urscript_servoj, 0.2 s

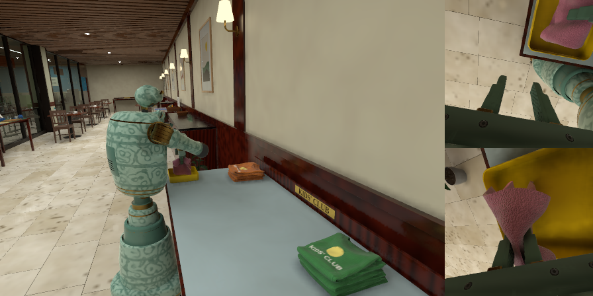R joints 69 -7 -83 90 81 -96 143, 380 181 118, 14 34 -93, -34 -87 -37, 14. L joints 98 87 -81 143 137 -117 72, 298 330 251, 1 0 -100, -40 -92 0, 39. Torso joints 324. Base. Camera -468 -1514 659, 57 79 -23, 81 -59 -3
servoj([1.2048, -0.1156, -1.4526, 1.5759, 1.4105, -1.6676, 2.4970]) # right
rq_move(222) # right
servoj([1.7074, 1.5180, -1.4129, 2.4892, 2.3843, -2.0448, 1.2508]) # left
rq_move(164) # left
set_torso([0.324])
set_base([0.000, 0.000, 0.0000])

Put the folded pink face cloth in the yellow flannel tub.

servoj([1.1633, -0.1153, -1.4706, 1.5500, 1.3450, -1.6133, 2.4600]) # right
rq_move(235) # right
set_base([0.000, 0.000, 0.0005])
